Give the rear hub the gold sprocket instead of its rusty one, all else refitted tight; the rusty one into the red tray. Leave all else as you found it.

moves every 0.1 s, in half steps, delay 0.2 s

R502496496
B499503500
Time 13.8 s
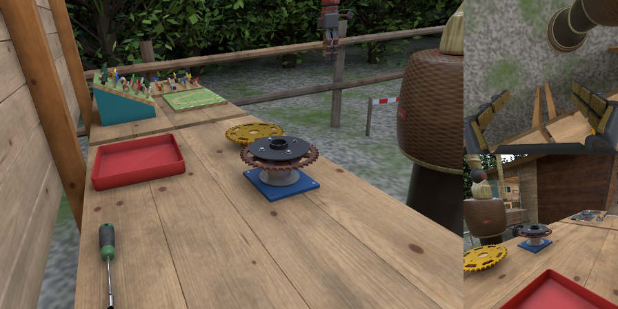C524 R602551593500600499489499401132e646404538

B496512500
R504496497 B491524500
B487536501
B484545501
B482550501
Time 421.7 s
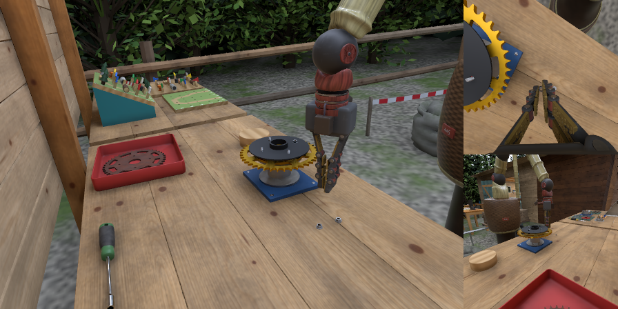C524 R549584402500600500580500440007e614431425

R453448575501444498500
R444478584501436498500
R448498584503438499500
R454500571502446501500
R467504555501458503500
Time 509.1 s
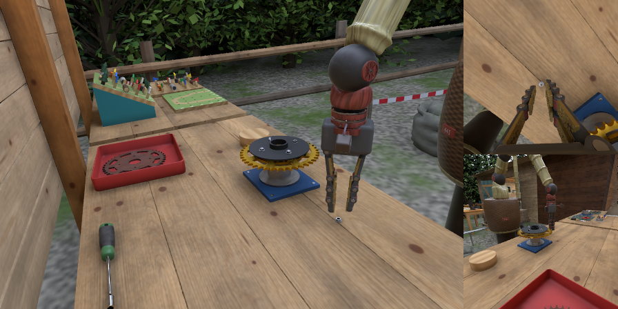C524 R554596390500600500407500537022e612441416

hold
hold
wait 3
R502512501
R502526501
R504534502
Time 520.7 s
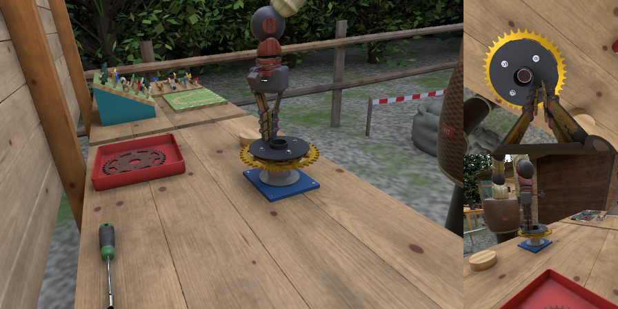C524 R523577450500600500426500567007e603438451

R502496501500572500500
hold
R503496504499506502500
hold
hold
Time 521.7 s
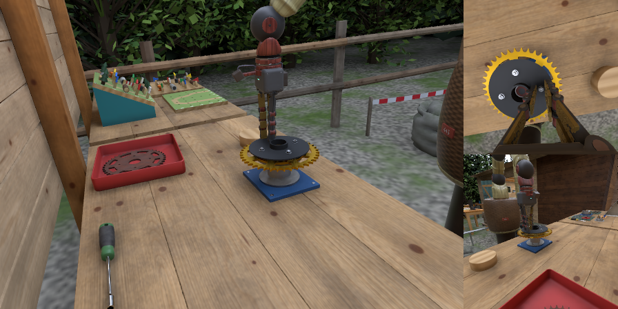C524 R522577450500600500480500598019e603438451

R503496504500388500500
R503496504500382500500
R504498502502382501500
R502498501502382501500
R502496501500382500500
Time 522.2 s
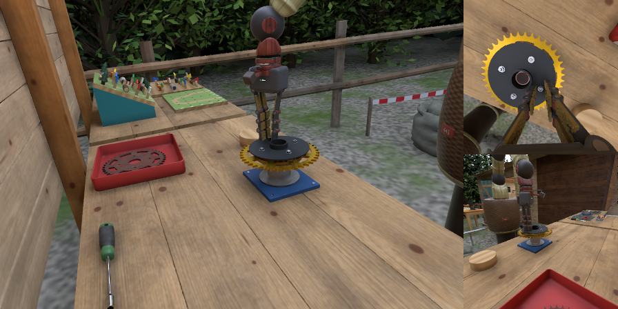C524 R523577450500600500411500545019e603438451

R502496501501382498488
R503496504501382498500
R504496502502390501481
R504496502500428500500
R504496502500470500500
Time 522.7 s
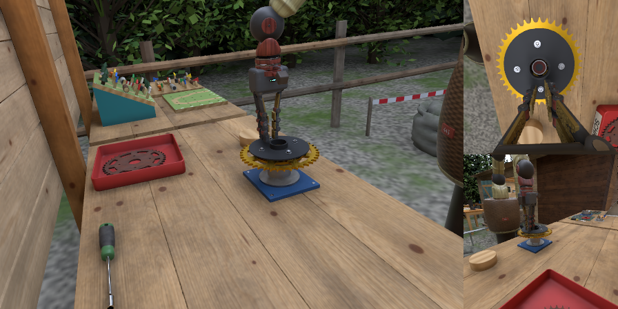C524 R522577450500600500414500449019e603438451

hold
hold
hold
hold
hold
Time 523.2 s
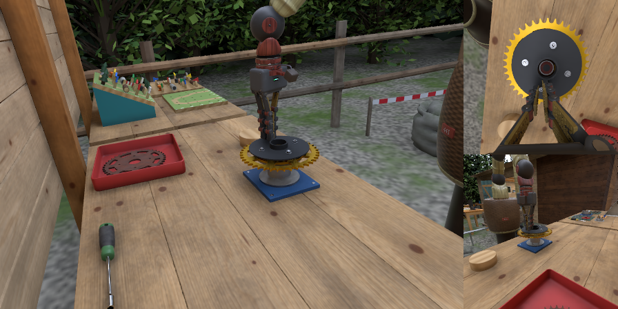C524 R523577450500600500421500438007e603438451

R502498501499544502500
R502498501499590502500
R502498501499616502500
R502498501499618502500
R502498501499618502500
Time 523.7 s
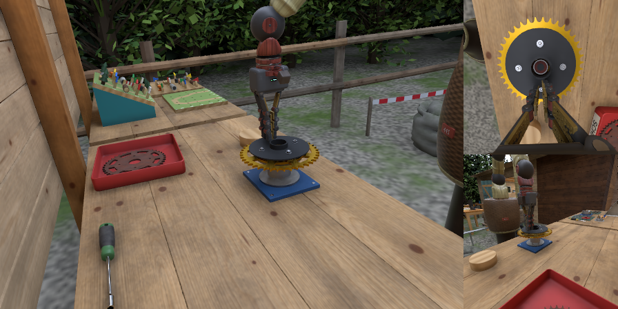C524 R523577450500600500402500482007e603438451

R502498501499618502500
R502498501499618502500
R502498501499618502500
R502498501497618501500
R502498501497610501512
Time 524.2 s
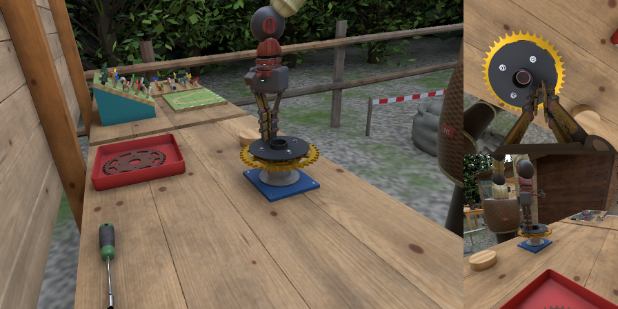C524 R523577449500600500433500574007e603438451

R501496503499574502500
hold
R501496503500506500500
hold
hold
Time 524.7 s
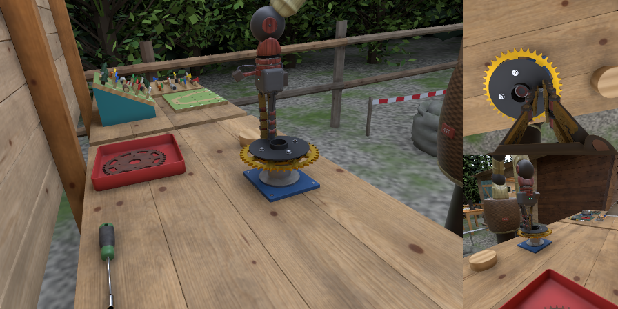C524 R522577450500600500480500598013e603438451

R504496502
hold
R504496502500492500500
R504496502500454500500
R503496504500412500500
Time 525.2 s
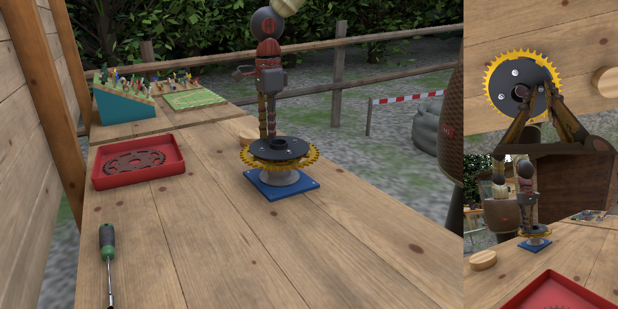C524 R523577450500600500478500598019e603438451

R501496503500388500500
R501496503500384500500
R504496502502382501500
R504496502502382501500
R504496502500382500500
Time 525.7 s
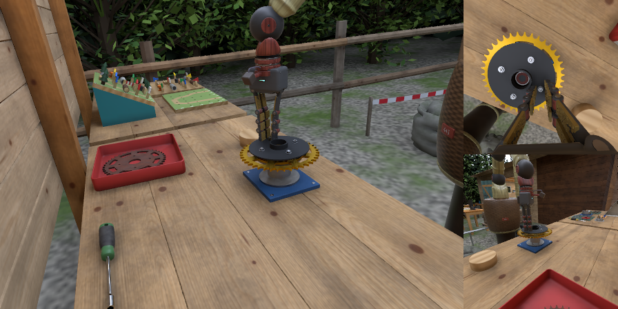C524 R522577450500600500411500545019e603438451

R502498501500382500488
R503498504500382500500
R504498502500390500481
R504496502500428500500
R502496501500470500500
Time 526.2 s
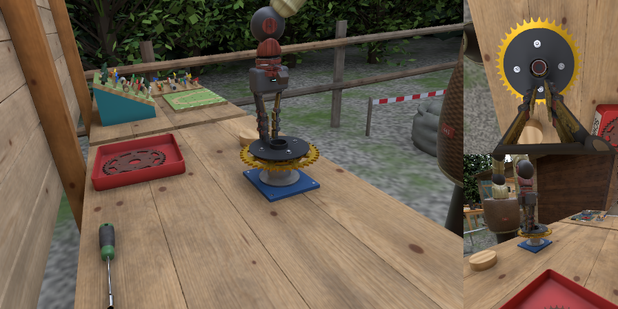C524 R523577450500600500414500449014e603438451

hold
R500498500500500500500
hold
hold
hold
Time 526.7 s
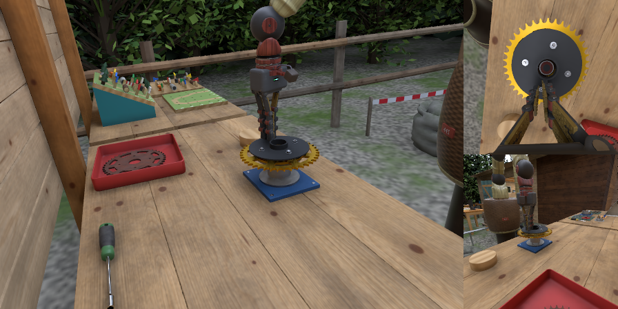C524 R523577450500600500422500438007e602438451

R502496501499546502500
R502496501499592502500
R502498501499618502500
R502498501499618502500
R502498501499618502500
R502498501499618502500
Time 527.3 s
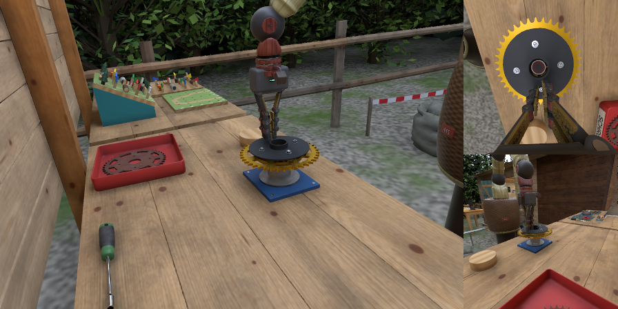C524 R523577450500600500400500492007e603438451

R502498501499618502500
R502496501499618502500
R502496501497618501500
R502496501497610501512
R501496503500574500500
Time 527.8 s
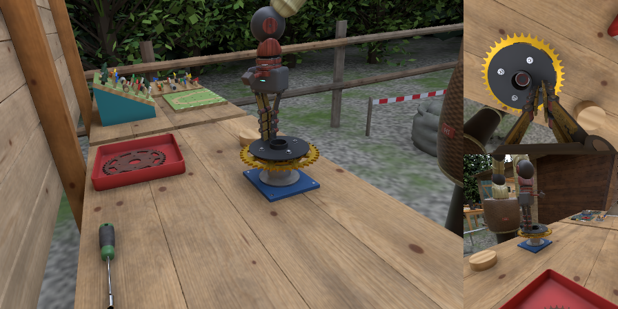C524 R523577449500600500441500581007e603438451

hold
R503496504500506500500
hold
R504496502
hold
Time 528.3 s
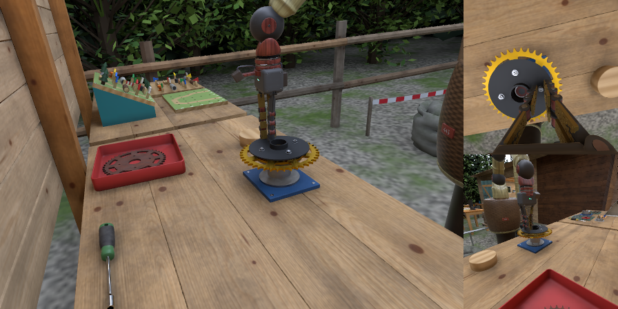C524 R523577450500600500480500598019e602438451

hold
R502496501500492500500
R501496503500454500500
R503496504500412500500
R503498504500388500500
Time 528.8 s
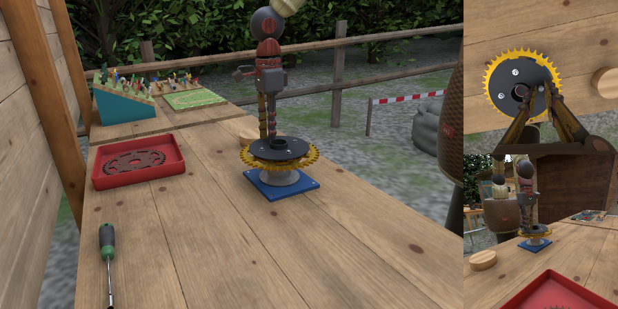C524 R522577450500600500469500595019e602438451

R504498502500384500500
R502496501500382500500
R502496501500382500500
R504496502500382500500
R504498502500382500488
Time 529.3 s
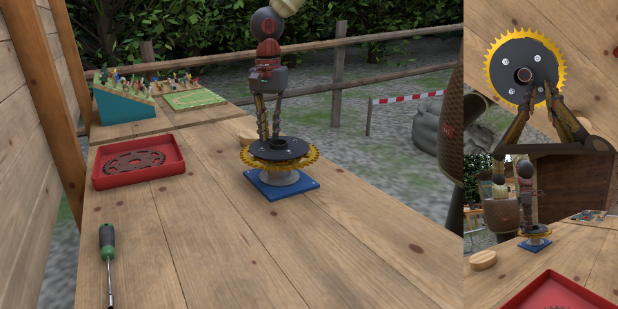C524 R522577450500600500403500526019e602438451

R503496504500382500500
R503496504500390500481
R504496502500428500500
R502496501500470500500
hold
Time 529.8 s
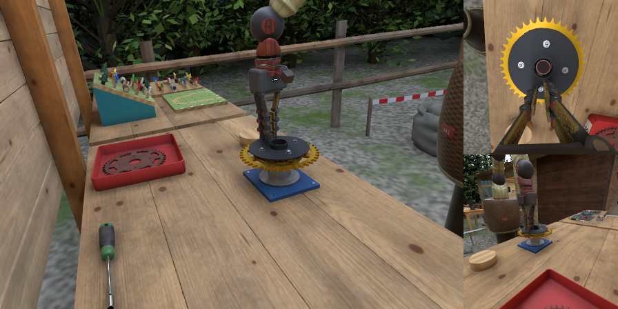C524 R523577450500600500420500440009e602438451

hold
Re500516500
hold
R500496500499500502500
hold
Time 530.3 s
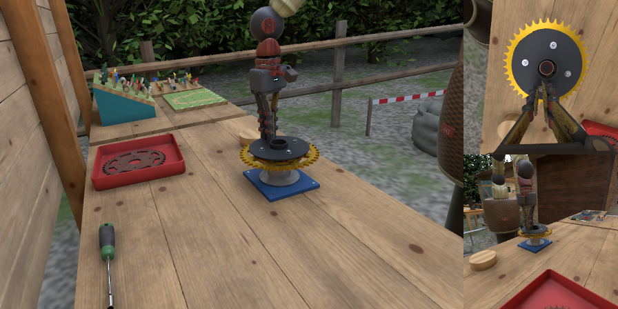C524 R523577450501600500422501438007e603438451

hold
R502496501499546502500
R502498501499592502500
R503498499499618502500
R503498499499618502500
R503498499499620502500
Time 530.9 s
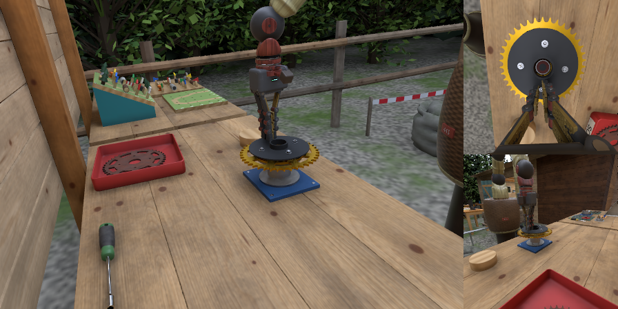C524 R523577450500600500404500472007e603438451

R502498501499620502500
R502498501499618502500
R502498501499618502500
R502498501497618501500
R502496501497610501512
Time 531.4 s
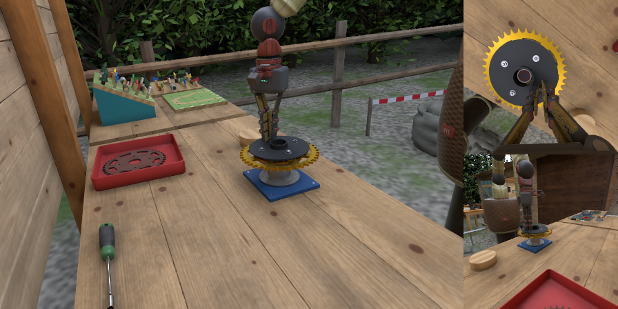C524 R523577450500600500426500567007e603438451

R502496501500572500500
R501496503500530500500
R503496504500506500500
hold
hold
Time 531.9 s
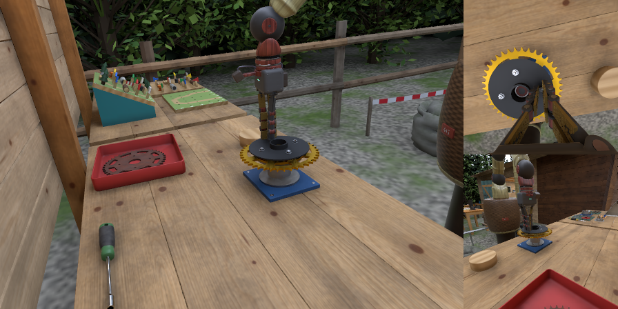C524 R523577449500600500479500598009e603438451

R502496501
hold
R502496501500492500500
R504496502500454500500
R503496504500414500500
R503496504500388500500
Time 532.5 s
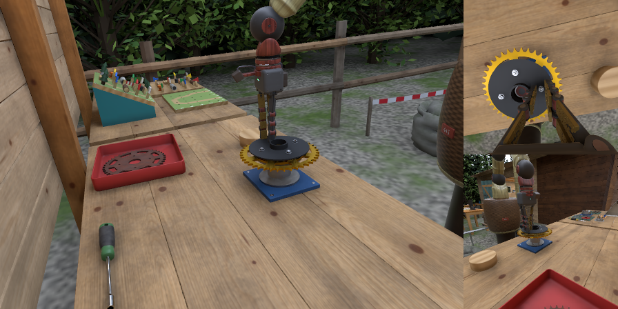C524 R522577450500600500476500597019e603438451

R503498504500382500500
R504498502500382500500
R504498502500382500500
R502496501500382500500
R502496501500382500488
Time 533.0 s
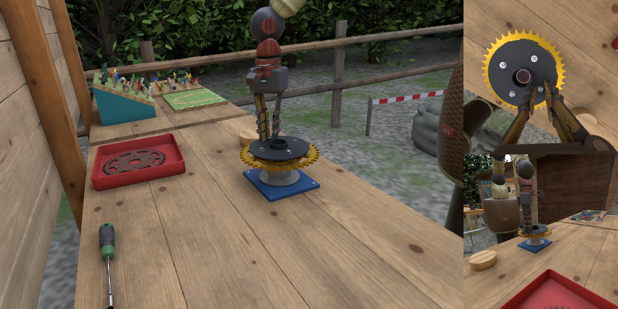C524 R523577450500600500411500545019e603438451

R504496502500382500500
R504496502500390500481
R503496504500428500500
R501496503500470500500
hold
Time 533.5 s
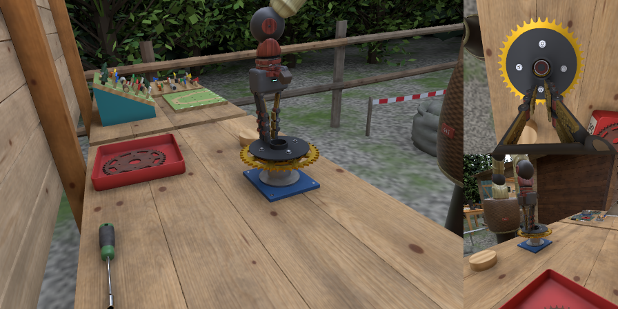C524 R523577450500600500418500443012e603438451

hold
hold
hold
hold
R502496501499546502500
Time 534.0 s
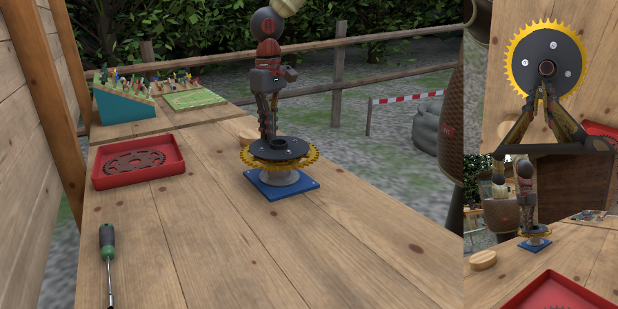C524 R523577450501600500422500438007e602438451

R504498502499590502500
R504498500499616502500
R503498499499618502500
R503498499499618502500
R502498501500618500500
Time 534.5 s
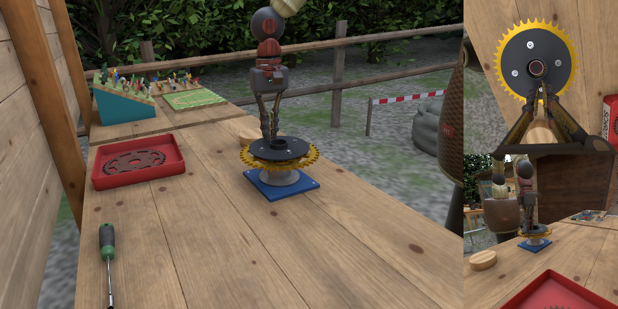C524 R523577450500600500400500502007e603438451

R502498501500618500500
R502498501499618502500
R502498501499618502500
R502498501499610502512
R502496501499574502500
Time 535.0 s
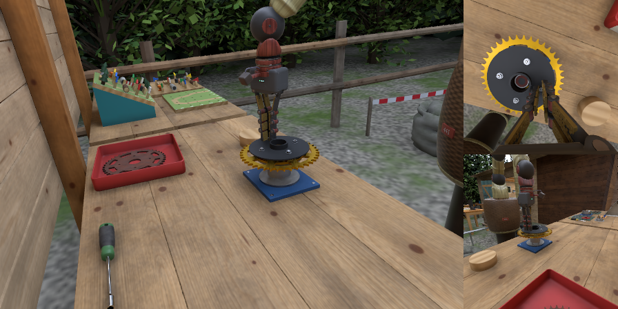C524 R523577449500600500449500586007e603438451

hold
R503496504
hold
hold
R502496501498500499500
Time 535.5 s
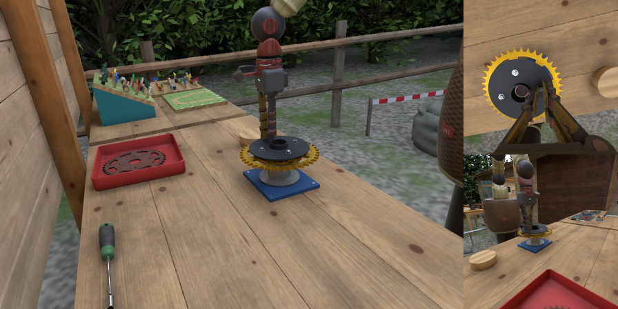C524 R523577450500600500480500598013e603438451

hold
R502496501500500500500
hold
R504496502500492500500
R503496504500454500500
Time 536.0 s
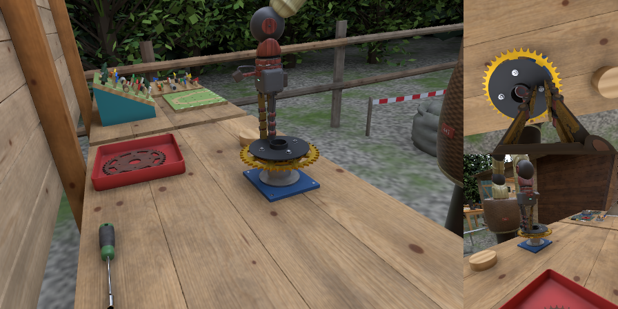C524 R522577449500600500480500598019e603438451

R503496504500414500500
R503496504500388500500
R503498504500384500500
R502496501500382500500
R502496501502382501500
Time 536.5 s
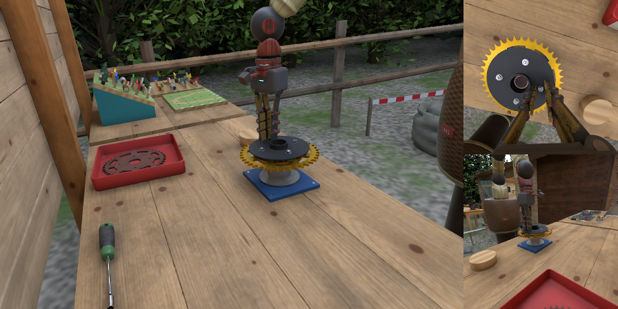C524 R523577450500600500422500562019e603438451

R502496501502382501500
R504498502500382500488
R504498502501382498500
R503496504500390500481
R503496504500428500500
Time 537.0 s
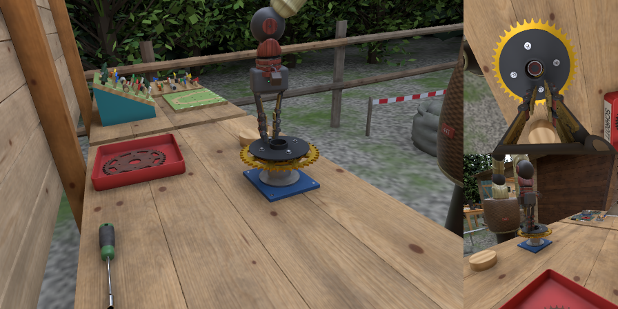C524 R523577450500600500403500476019e603438451

R501496503500470500500
R502498501500494500500
hold
hold
hold
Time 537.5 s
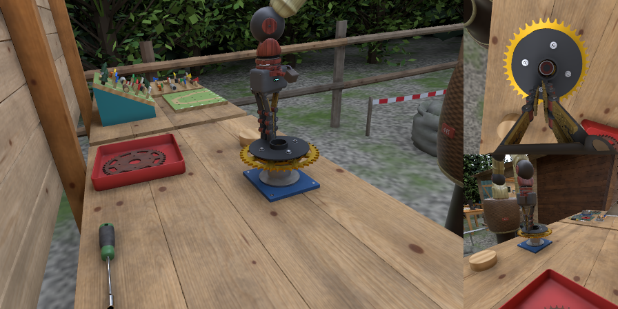C524 R523577450500600500422500438007e603438451

hold
R502496501499546502500
R502496501499592502500
R502498501499618502500
R502498501499618502500
R502498501499618502500
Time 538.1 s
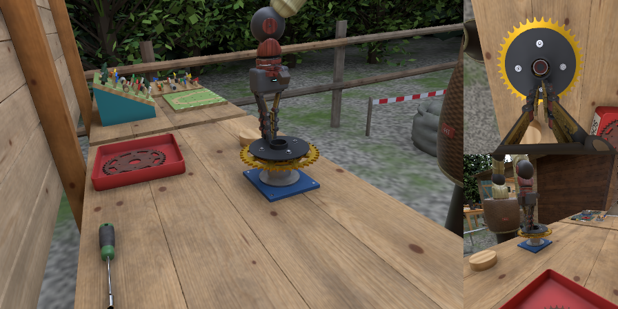C524 R523577450500600500402500483007e603438451

R502498501499618502500
R502498501497618501500
R502496501497616501500
R502496501500618500500
R502496501500610500512
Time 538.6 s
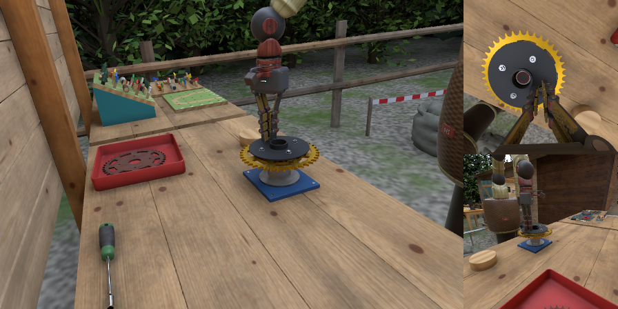C524 R523577450500600499433500574007e603438451

R502496501500572500500
R501496503499530502500
hold
hold
R504498502500500500500
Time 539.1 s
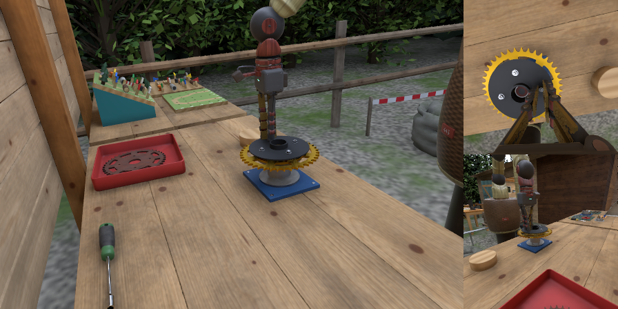C524 R522577450500600500480500598018e603438451

hold
R504496502
R504496502500492500500
R503496504500454500500
R503496504500412500500
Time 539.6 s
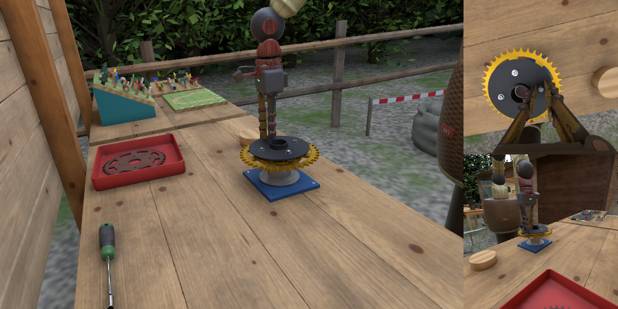C524 R523577450500600500478500598019e603438451

R501496503500388500500
R502496501500384500500
R504496502500382500500
R504496502500382500500
R504496502502382501500
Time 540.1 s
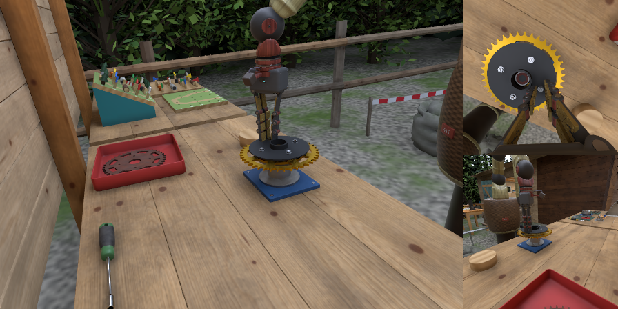C524 R522577450500600500411500545019e603438451

R502496501502382501488
R502496501500382500500
R501498503501390498481
R503498504500428500500
R504496502500470500500
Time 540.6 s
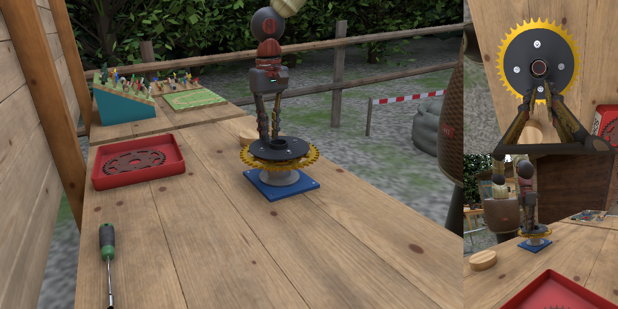C524 R522577450500600500414500449016e602438451

hold
R500498500500500500500
hold
hold
hold
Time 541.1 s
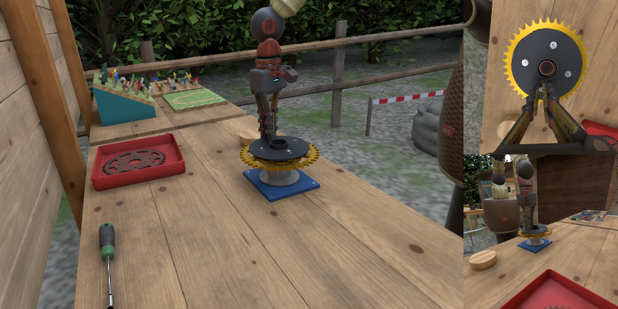C524 R523577450500600500422500438007e602438451

R502498501499546502500
R504498502499592502500
R504498502499618502500
R502498501499618502500
R502498501499618502500
R502498501499618502500
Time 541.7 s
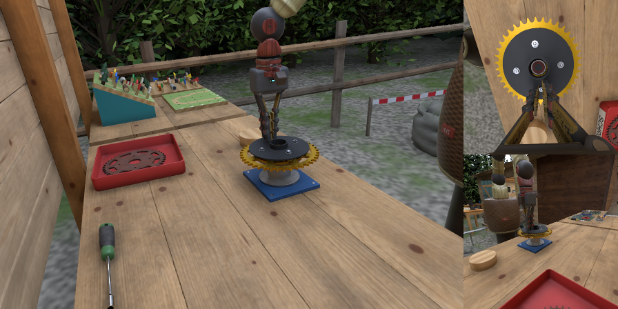C524 R523577450500600500400500492007e603438451

R502498501499618502500
R502498501499618502500
R502498501497618501500
R502496501497610501512
R501496503500574500500
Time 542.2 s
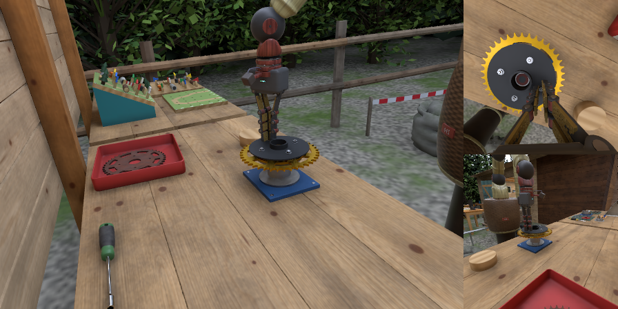C524 R523577449500600500441500581007e602438451

hold
hold
hold
hold
hold
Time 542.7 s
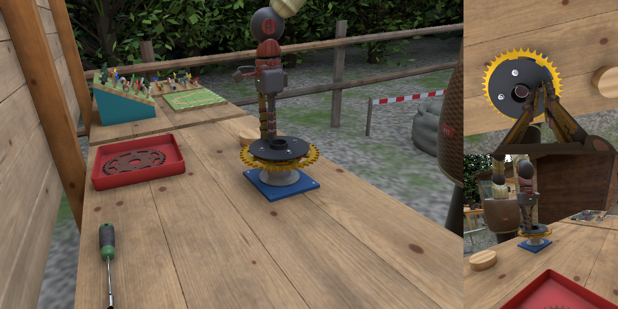C524 R523577450500600500480500598009e602438451

hold
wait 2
R504496502500492500500
R504496502500456500500
R503496504500414500500
R501496503500388500500
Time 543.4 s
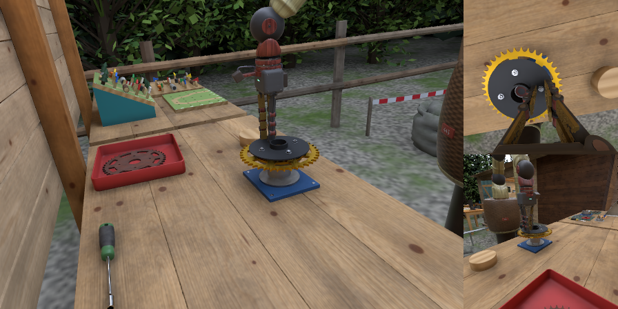C524 R523577450500600500475500597019e602438451

R501498503500382500500
R504498502500382500500
R504496502500382500500
R504496502500382500500
R502496501500382500488
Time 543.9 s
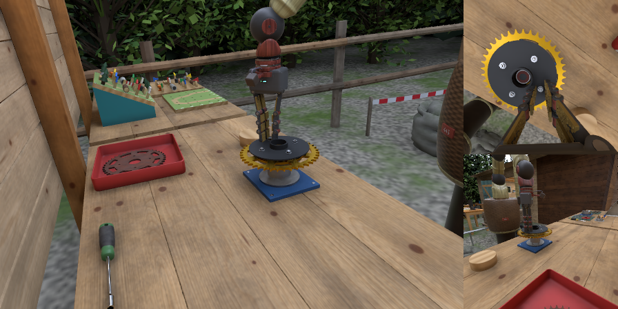C524 R523577450500600500407500536019e602438451

R504498502500382500500
R501496503500390500481
R503496504500428500500
R501496503500470500500
Re499518497
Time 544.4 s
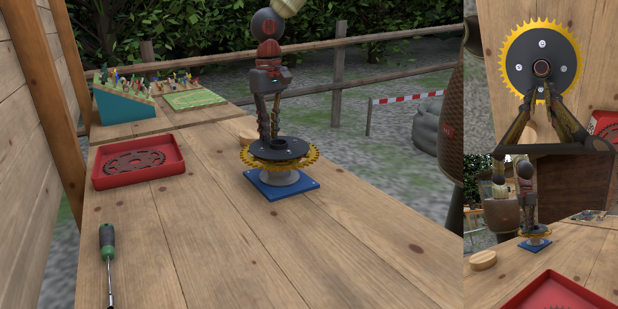C524 R523577450500600500418500443010e602438451

hold
hold
hold
hold
R502496501499546502500
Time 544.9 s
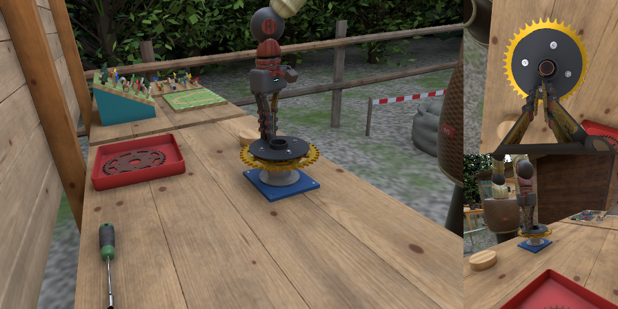C524 R523577450501600500422500438007e603439451

R502496501499590502500
R503498499499618502500
R503498499499620502500
R503496499499620502500
R502496501499618502500
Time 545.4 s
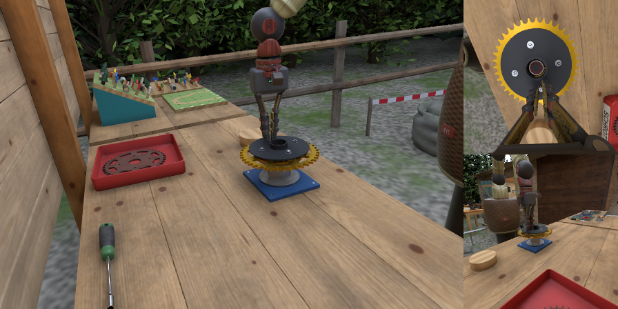C524 R523577450500600500400500502007e603438451

R502496501499618502500
R502496501499618502500
R502498501497618501500
R502496501497610501512
R502496501500572500500
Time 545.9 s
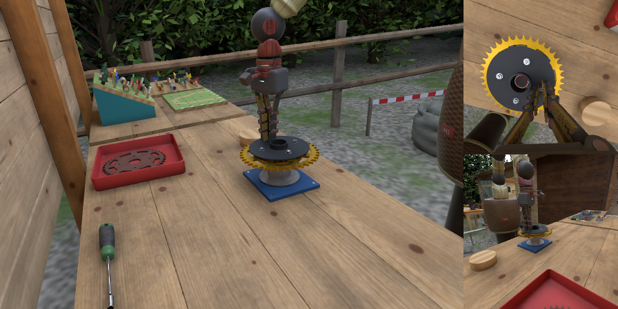C524 R523577449500600500450500586007e603438451

R501496503500530500500
hold
hold
R504498502500500500500
hold
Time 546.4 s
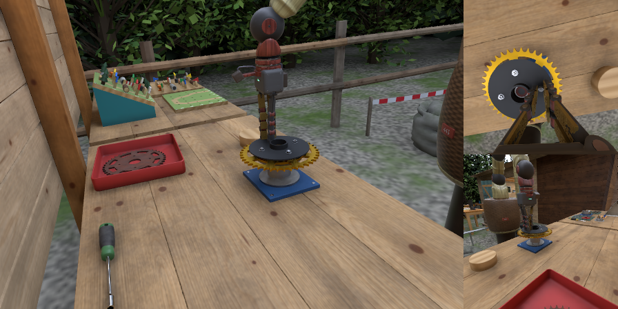C524 R522577450500600500479500598019e603438451

hold
R504496502500492500500
R504496502500454500500
R503496504500414500500
R501496503500388500500
